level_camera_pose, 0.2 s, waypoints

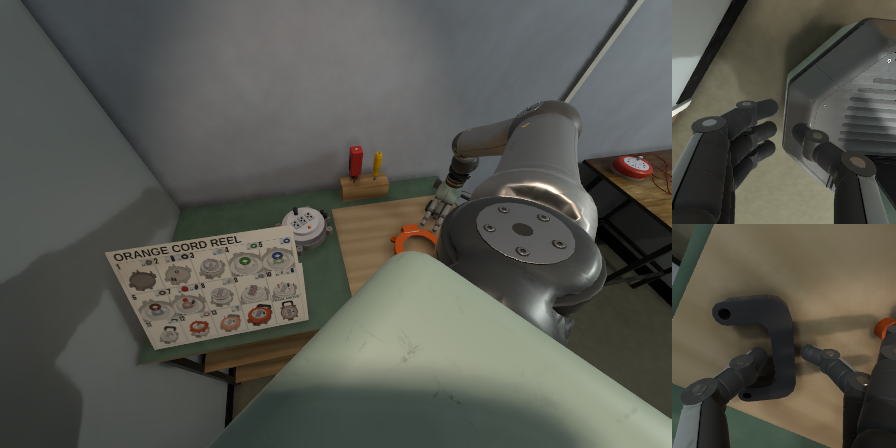R 394 711 615, -3 100 -4, -62 -5 -79, 31, tips 0 -25 145, 23 96 135, 0 24 147, -23 100 131. L -249 1102 -232, 0 100 1, 69 -1 72, 13, tips 0 17 145, 23 -15 147, 0 -15 147, -23 -15 147. Base. Head -46 52. Camera 1538, 0 79 62, 100 0 0
R599678404497600496438495421031t500500500i500500500m500500500r500500500 L438776192500600501569499572013t500500500i500500500m500500500r500500500 B500500500 E500500

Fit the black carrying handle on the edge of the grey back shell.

R599678404497600496438495421022t500505500i500506494m500495500r500502498 L438776192500600501569499572014i500499500m500499500r500499500
